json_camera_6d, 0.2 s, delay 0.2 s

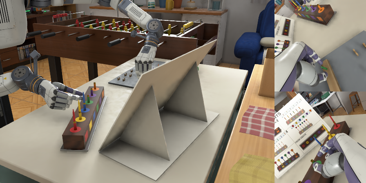R -200 15 898, 95 18 27, 18 39 -90, 7, tips 15 31 124, 15 63 126, 6 44 74, -10 40 66, -21 39 60. L 21 -68 1175, 0 92 40, 46 -35 81, 10, tips 15 -29 124, 15 -65 125, 7 -43 74, -10 -41 66, -21 -39 59. Base. Camera 448, 0 -92 -40
{"right": {"position": [-0.200, 0.015, 0.898], "rotation": [0.268, -0.904, -0.333, 0.183, 0.387, -0.904], "gripper": 0.007, "thumb": [0.015, 0.031, 0.124], "index": [0.015, 0.063, 0.126], "middle": [0.006, 0.044, 0.074], "ring": [-0.010, 0.040, 0.066], "little": [-0.021, 0.039, 0.060]}, "left": {"position": [0.021, -0.068, 1.175], "rotation": [-0.888, -0.180, 0.422, 0.459, -0.354, 0.815], "gripper": 0.010, "thumb": [0.015, -0.029, 0.124], "index": [0.015, -0.065, 0.125], "middle": [0.007, -0.043, 0.074], "ring": [-0.010, -0.041, 0.066], "little": [-0.021, -0.039, 0.059]}, "base": [0.000, 0.000, 0.000]}

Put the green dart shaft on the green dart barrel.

{"right": {"position": [-0.200, 0.015, 0.898], "rotation": [0.268, -0.904, -0.333, 0.184, 0.387, -0.904], "gripper": 0.008, "thumb": [0.015, 0.031, 0.124], "index": [0.015, 0.064, 0.126], "middle": [0.006, 0.044, 0.074], "ring": [-0.010, 0.040, 0.066], "little": [-0.021, 0.039, 0.059]}, "left": {"position": [0.020, -0.063, 1.177], "rotation": [-0.888, -0.180, 0.424, 0.460, -0.354, 0.814], "gripper": 0.010, "thumb": [0.015, -0.029, 0.124], "index": [0.015, -0.065, 0.125], "middle": [0.007, -0.043, 0.074], "ring": [-0.010, -0.041, 0.065], "little": [-0.021, -0.039, 0.059]}, "base": [0.000, 0.000, 0.000]}
